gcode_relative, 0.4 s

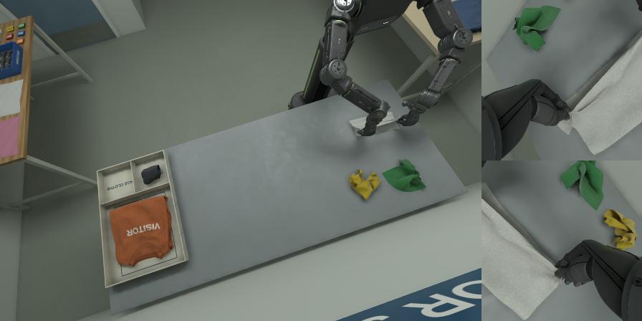R 545 -137 52, -46 -2 -89, 88 5 -46, 0, tips 13 40 104, 19 46 107, 3 40 105, -10 38 102, -23 40 92. L 555 77 53, -46 5 -88, -88 12 47, 0, tips 11 -35 104, 19 -41 105, 3 -40 107, -10 -38 102, -23 -40 92. Base. Camera 945 -894 1187, -35 3 -93, 28 96 -7

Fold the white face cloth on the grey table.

T1 G91 G1 X-1.6 Y2.0 Z10.4 A0.1 B-3.1 C0.1 S0.0
T2 G91 G1 X-2.6 Y-1.1 Z10.2 A-0.4 B-3.1 C0.0 S0.0
